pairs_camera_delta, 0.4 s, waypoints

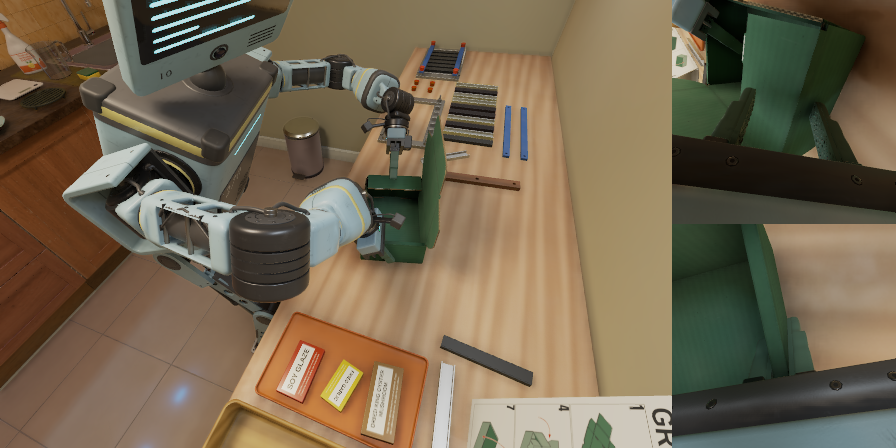R 134 80 794, 53 60 60, -14 76 -64, 9. L 161 -134 892, -6 100 1, 14 0 99, 56. Base. Camera 677, -7 -66 -75

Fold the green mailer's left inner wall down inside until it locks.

R: position x=+3 y=+10 z=+7 rotation rx=-0.3 ry=+1.7 rz=-1.3 grip=-9 | L: position x=-1 y=+10 z=+4 rotation rx=+15.5 ry=+2.5 rz=-4.3 grip=-1 | base forward=+0 left=+0 turn_left=+0.0
